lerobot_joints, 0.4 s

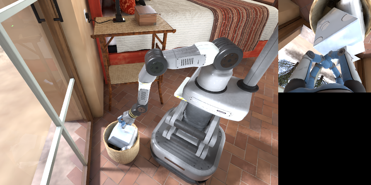R joints 53 90 86 8 -30 -91, 281 -374 395, 28 -49 -83, 87 50 0, 0, tips 0 6 95, 4 0 106, 0 7 107, -3 0 105. Torso joints 14. Camera 660 28 1171, -60 -42 -68, -57 82 0
{"j1.pos": 53.0, "j2.pos": 89.6, "j3.pos": 86.0, "j4.pos": 8.4, "j5.pos": -29.7, "j6.pos": -91.4, "grip.pos": 0, "thumb_x.pos": 0.0, "thumb_y.pos": 5.8, "thumb_z.pos": 94.7, "index_x.pos": 4.1, "index_y.pos": 0.0, "index_z.pos": 105.9, "middle_x.pos": 0.0, "middle_y.pos": 7.3, "middle_z.pos": 106.5, "ring_x.pos": -2.8, "ring_y.pos": 0.0, "ring_z.pos": 105.2, "t1.pos": 13.5}

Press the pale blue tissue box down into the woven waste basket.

{"j1.pos": 53.5, "j2.pos": 91.0, "j3.pos": 84.2, "j4.pos": 7.0, "j5.pos": -28.9, "j6.pos": -91.5, "grip.pos": 4, "thumb_x.pos": 0.0, "thumb_y.pos": -5.0, "thumb_z.pos": 111.1, "index_x.pos": 12.1, "index_y.pos": 0.0, "index_z.pos": 18.7, "middle_x.pos": 0.0, "middle_y.pos": 17.4, "middle_z.pos": 16.3, "ring_x.pos": -11.7, "ring_y.pos": 0.0, "ring_z.pos": 17.0, "t1.pos": 13.6}
